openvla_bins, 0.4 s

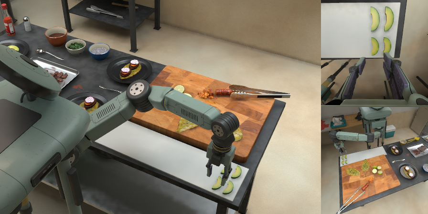R 203 243 1457, -1 75 66, 87 33 -37, 47. Base. Camera 1228, 1 -75 -66

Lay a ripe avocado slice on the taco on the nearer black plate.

133 134 142 128 133 133 62 128 128 128
